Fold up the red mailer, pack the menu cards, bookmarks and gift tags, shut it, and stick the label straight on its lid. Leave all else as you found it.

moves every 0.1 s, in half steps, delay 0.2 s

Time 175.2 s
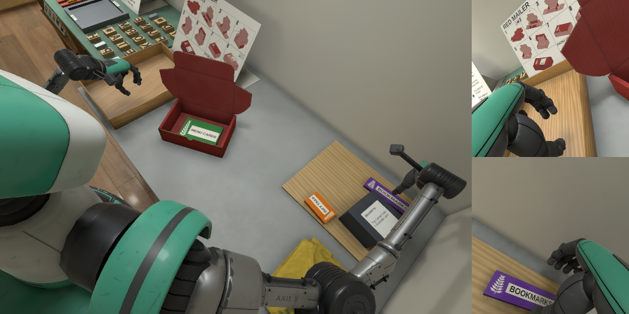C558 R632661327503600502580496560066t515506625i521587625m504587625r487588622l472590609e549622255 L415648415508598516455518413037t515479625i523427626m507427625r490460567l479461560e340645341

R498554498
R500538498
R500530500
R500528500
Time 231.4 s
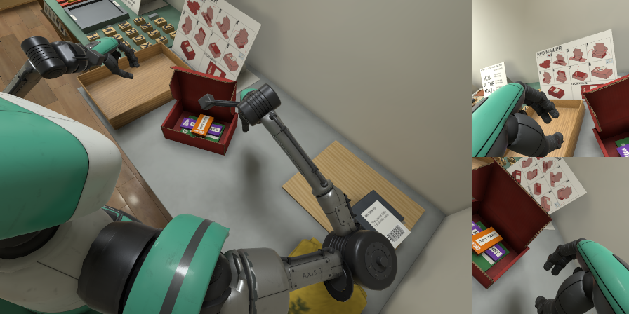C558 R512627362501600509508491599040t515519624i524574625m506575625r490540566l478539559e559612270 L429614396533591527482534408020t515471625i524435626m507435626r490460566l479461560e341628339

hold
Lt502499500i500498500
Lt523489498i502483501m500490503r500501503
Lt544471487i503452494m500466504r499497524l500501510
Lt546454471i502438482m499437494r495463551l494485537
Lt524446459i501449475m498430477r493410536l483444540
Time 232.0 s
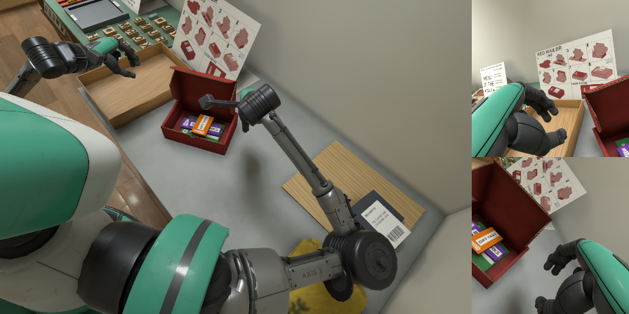C558 R512627362501600509508491599040t515519624i524574625m506575625r490540566l478539559e559612270 L429614396533591527482534408027t541460622i526413627m507421630r490461575l479462563e341628339

Lt495452462i500472480m498454478r494406505l480423515
Lt489473478m498481486l485438489
Lt491489491i500493493m499493493r500481487l495473486
Lt495497499m500495494r500493493l501489490
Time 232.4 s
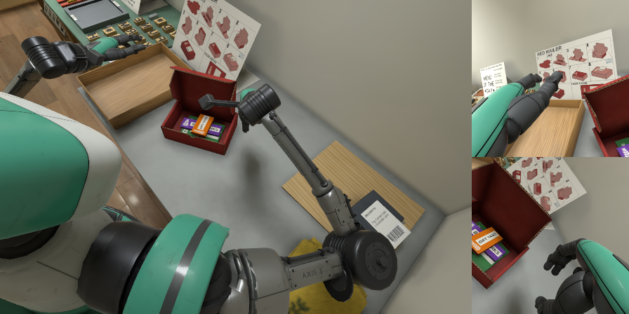C558 R512627362501600509508491599040t515519624i524574625m506575625r490540566l478539559e559612270 L429614396533591527482534408028t561400576i527361601m505352609r483364606l459388595e341628339

Ri499501501 Lm500496495r500495495l502496495
Rt500494501i498508502m500493497
Rt500484502i496518502m499478483 Lt499499500r500498498
Rt500475500i495524499m499470462 Lt499499499l500499499
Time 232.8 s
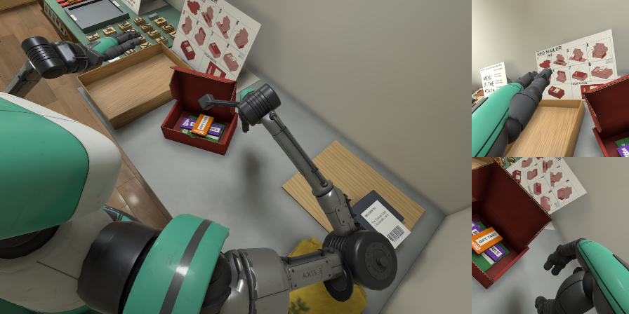C558 R512627362501600509508491599042t515518624i523577626m506573624r490540566l478539559e559612270 L429614396533591527482534408029t556397575i527357597m504347602r483356598l460378586e341628339

Rt500476498i494522497m500481462 Lt501500499
Ri495513497m501494471 Lt498499499
Lt500500499
Rm500499494 Lt499500500
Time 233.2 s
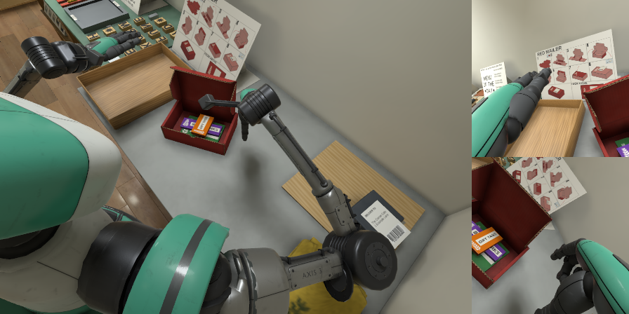C558 R512627362501600509508491599070t515490624i516605624m506545581r490540566l478539559e559612270 L429614396533591527482534408029t556396574i527357597m504347602r483356598l460377585e341628339

Lt501500500
hold
hold
hold
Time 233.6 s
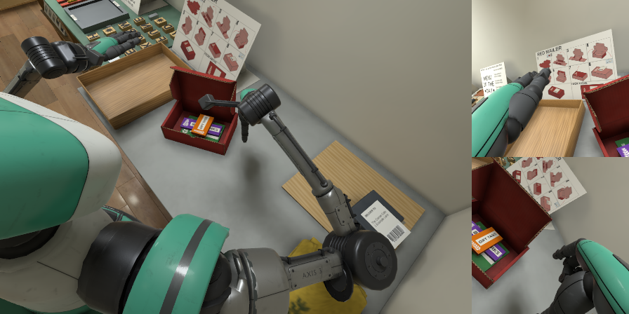C558 R512627362501600509508491599070t515488623i515604624m506544575r490540566l478539559e559612270 L429614396533591527482534408029t556396574i527357597m504347602r483356598l460377585e341628339

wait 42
Rt500508501i500496501 L546508495497502512500
Rt500514501i500491501 L591518489494504525500
Rt500515501i500488501 L613518487494506529500
Rt500513500 L611520488496506528500
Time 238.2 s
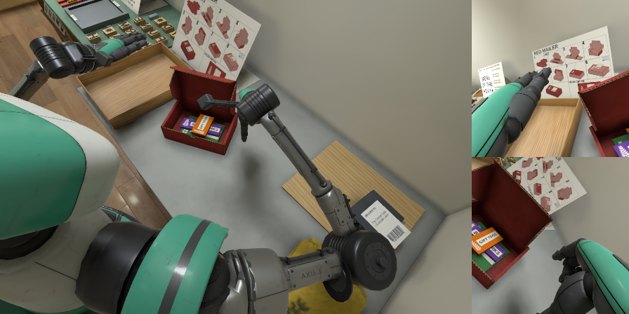C558 R512627361501600509508491599059t515496624i515597626m506544575r490540566l478539559e559612270 L438616395525594524478530407029t556396574i527357597m504347602r483356598l460377585e352628347

Rt500512500i500497498 L603524486498504522500
Rt500507500i500494499 L591528487501502516500
Rt500504500i500491499 L577534490507502508500
Rt501509499i500492500m501500498 L566538493510502499500
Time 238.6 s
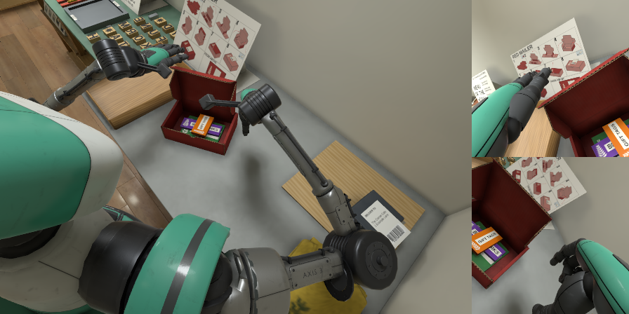C558 R512627362501600509508491599039t515511624i515588626m506544575r490540566l478539559e559612270 L460622392508597522471523407029t556396574i527357597m504347602r483356598l460377585e376626356

Rt500501500i500499500m500500499 L553542488
Rt500502500i500496500 L541542481500500498500e524512494
Rt500497501i500499500 L522538468488500503500
Rt500498500 L501534456479500508500
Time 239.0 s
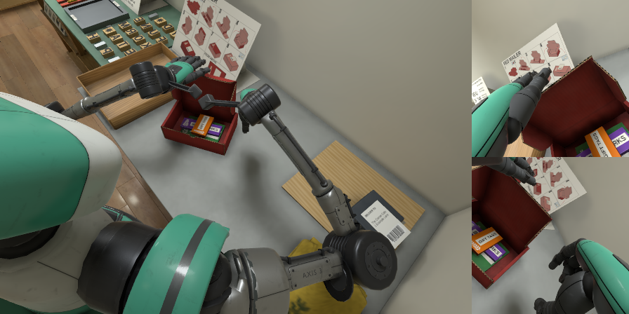C558 R512627362501600509508491599032t515516624i515582625m506544574r490540566l478539559e559612270 L471630391508596525470527408029t556396574i527357597m504347602r483356598l460377585e383628355

L488534449479500508500
L484534451484500505500t501501501r500501501
L485550455r500501502
L487564461m500502503r500503505
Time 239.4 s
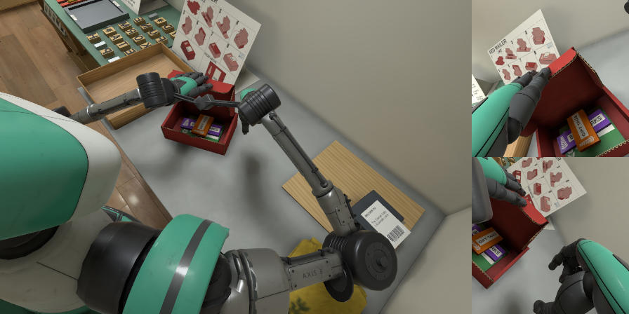C558 R512627361501600509508491599033t515513624i515580625m506544574r490540566l478539559e559612270 L471637379505599514470515406032t556396574i526354593m504343597r483353594l460377585e385632353

L487574467t499500500r500505507
L490584475i501504506r500505507
L493588483486502505500i501507509m501508512r500507509e474526480
L493578486492502501500m501508511r500505506e473522482
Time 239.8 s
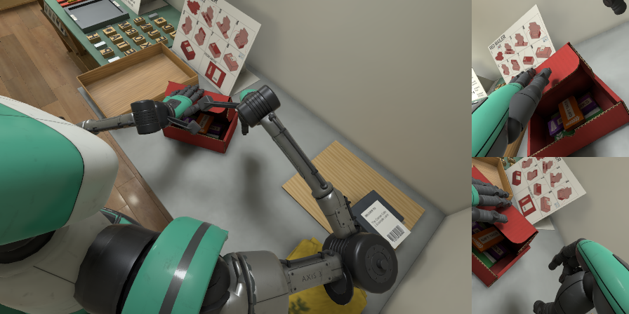C558 R512627361501600509508491599033t515513624i515580625m506544574r490540566l478539559e559612270 L468648371505598517470518406034t555396575i526353593m504340593r482351593l460377585e380638349

L495570488500500498500m501510512e472522480
L495560488506500498500i501503503m500506506r500503503
L497536490506502498500i500501500m500503502r500502502
Li500498498r500499499
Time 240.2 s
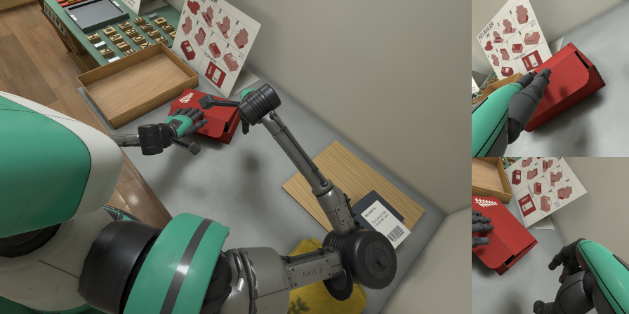C558 R512627362501600509508491599033t515513624i515580625m506544574r490540566l478539559e559612270 L467663369506598520470521407027t555396574i527359599m505349605r482357600l460377585e374643345

L500502500i499497497m499500500r500498497
Lm500502502r500498497
Lm500501501
R502498496 L502500498 B501501500
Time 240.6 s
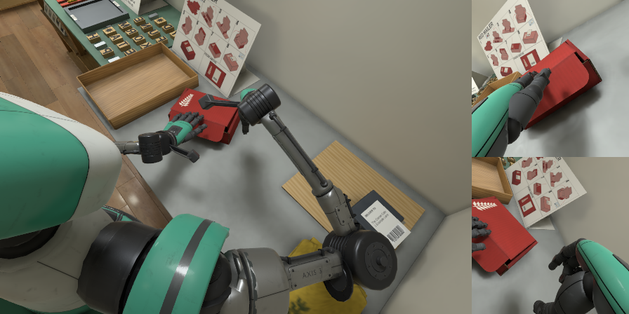C558 R512627362501600509508491599033t515513624i515580625m506544574r490540566l478539559e559612270 L467665368507598520470521407028t555396574i527357597m504348604r482356598l460377585e373643344

R505500492 L506500494 B502503500
R509500489 L509500489 B504506500
R511500487 L511502485m501500501 B505508500
R513500483 L513502481 B506509500
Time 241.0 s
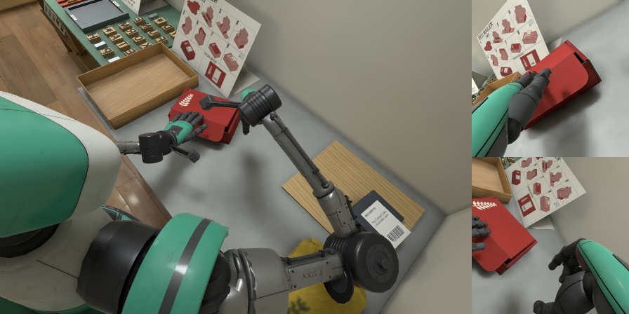C558 R513627361500600509508491599033t515513624i515580625m506544574r490540566l478539559e559612269 L468665368507598520470521407028t555396574i527357597m504348603r482355597l460377585e374644345

R514500479 L514500479m501500500 B507510500
R516500477 L516500479m500499499 B508512500
R516502479 L518500479 B509512500
R515498481 L516500479 B509512500
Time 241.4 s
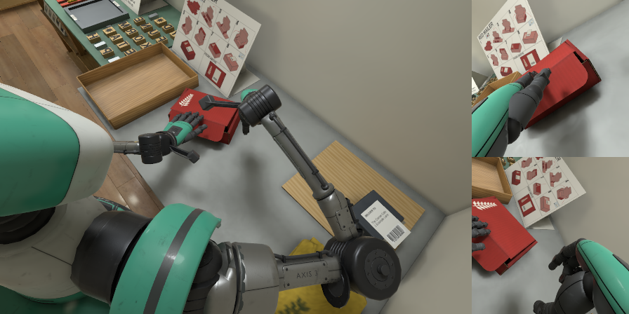C558 R513627361500600509508491599033t515513624i515580625m506544574r490540566l478539559e557608266 L467665368507598520470521407030t555396574i527357597m504346602r482355597l460377585e374645349

R515500481 L516500479m500502501r500501501 B507511500
R515500481 L515500481m500502502 B506510500
R513498483 L511498483m500501501r500501502 B506508500
R509500487 L507500489m500501501r500499500 B504506500
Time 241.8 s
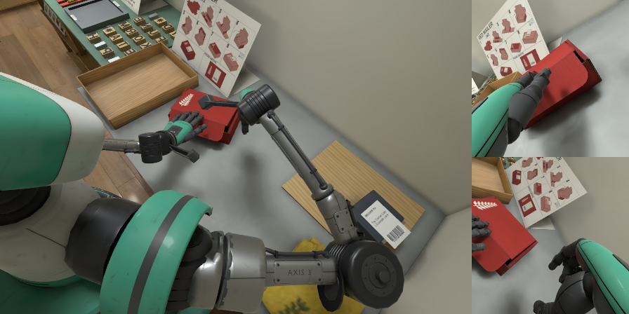C558 R512627362501600509508491599033t515513624i515580625m506544574r490540566l478539559e555605264 L467665368507598520469521407030t555396574i527357597m504346601r482356597l460377585e375646352

L506502496 B502503500
hold
R502498498
Lm500501502
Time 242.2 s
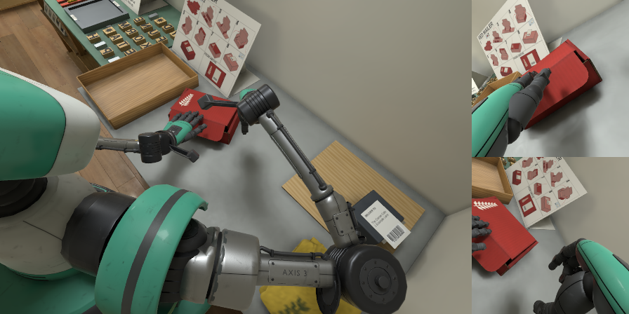C558 R512627362501600509508491599033t515513624i515580625m506544574r490540566l478539559e553602262 L467665368507598520469521407029t555396574i527357597m505346601r482355597l460377585e376647354

hold
hold
L501474514496502500500
L502450530494502502500
